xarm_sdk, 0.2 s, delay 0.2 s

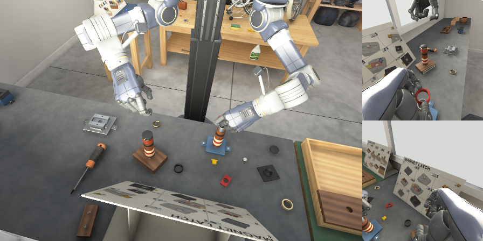R 544 -200 283, -7 51 -86, 99 13 0, 26, tips 16 19 107, 16 75 108, 6 43 74, -10 41 66, -21 39 59. L 478 33 166, -42 -30 -86, -58 81 0, 18, tips 17 -23 107, 17 -68 108, 6 -45 63, -10 -42 56, -22 -42 51. Base. Camera 953 -118 703, -65 1 -76, -4 100 5
right.set_servo_cartesian([543.8, -200.3, 283.0, 179.9, -31.0, 97.5])
right.set_gripper_position(229)
right.move_thumb(16.2, 18.5, 106.9)
right.move_index(16.3, 75.3, 108.0)
right.move_middle(6.2, 43.5, 73.8)
right.move_ring(-10.0, 40.6, 65.5)
right.move_little(-21.1, 38.7, 59.2)
left.set_servo_cartesian([478.4, 32.8, 166.1, -180.0, -31.1, -144.6])
left.set_gripper_position(163)
left.move_thumb(17.2, -23.2, 106.9)
left.move_index(17.2, -68.4, 108.0)
left.move_middle(6.3, -45.0, 62.6)
left.move_ring(-10.1, -42.0, 56.2)
left.move_little(-21.9, -41.9, 50.8)
base.move(0.0, 0.0, 0.0)

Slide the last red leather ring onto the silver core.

right.set_servo_cartesian([543.8, -200.4, 282.9, 179.9, -31.0, 97.5])
right.set_gripper_position(230)
right.move_thumb(16.7, 18.9, 107.0)
right.move_middle(6.2, 43.5, 73.9)
right.move_ring(-10.0, 40.6, 65.7)
right.move_little(-21.1, 38.8, 58.8)
left.set_servo_cartesian([480.4, 37.4, 156.1, -180.1, -31.1, -144.5])
left.set_gripper_position(30)
left.move_thumb(16.8, -26.4, 105.1)
left.move_index(17.9, -63.2, 106.3)
left.move_middle(6.3, -44.5, 63.3)
left.move_ring(-10.5, -41.5, 56.8)
left.move_little(-21.6, -41.9, 50.6)
base.move(-0.1, 0.0, 0.0)
